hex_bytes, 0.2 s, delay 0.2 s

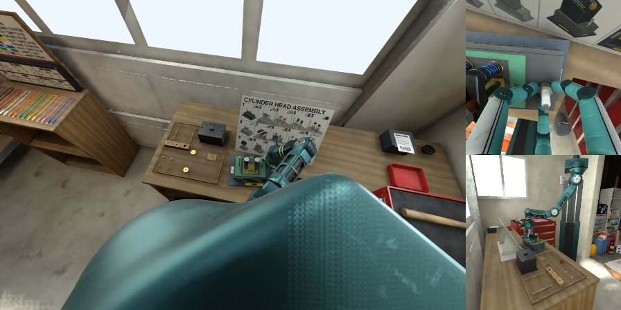R 191 765 350, 0 100 0, 88 0 -47, 21, tips 0 -18 153, 21 12 153, -13 7 153. Base. Head -39 61. Camera 1711, 0 88 48, 100 0 0

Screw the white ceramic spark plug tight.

8018067FE8037F8A30E3A80080080080080080081C7F07FE800800800800800
